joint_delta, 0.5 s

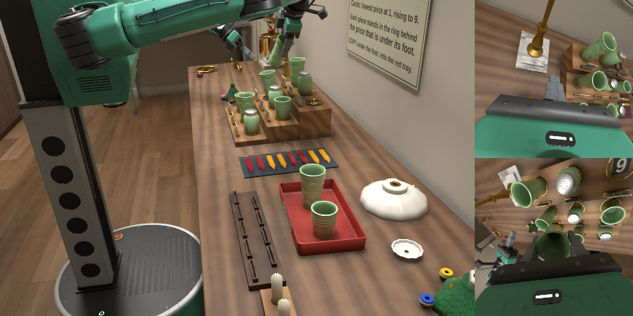R joints 101 11 -99 74 123 -70 60, 622 97 1027, -16 41 -90, -8 -91 -40, 57. L joints 95 83 -107 126 -122 39 -122, 560 357 944, 66 -26 -70, -9 -96 27, 0. Torso joints 602. Base. Camera 295 -1222 1313, 10 89 -46, 99 -14 -6

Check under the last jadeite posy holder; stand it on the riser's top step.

R571510402507396482490489 L500500500500501500499501 B500500500
